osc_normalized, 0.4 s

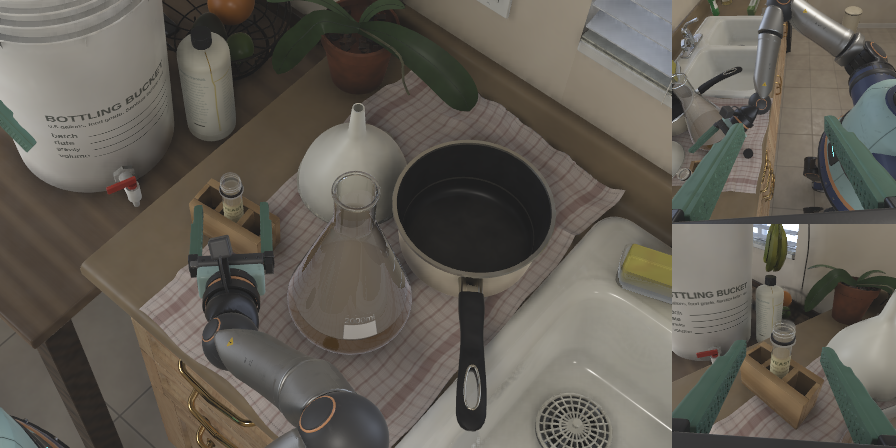R 514 55 139, 68 68 -28, 71 -70 1, 75. L 265 123 441, 8 -83 -56, -99 -12 4, 80. Camera 9 -544 1339, 41 34 -84, 66 -75 2

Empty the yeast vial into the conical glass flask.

[0.121, 0.130, -0.199, 0.015, 0.000, -0.005, -0.55, 0.000, -0.001, 0.000, 0.000, 0.000, 0.000, -1.00]
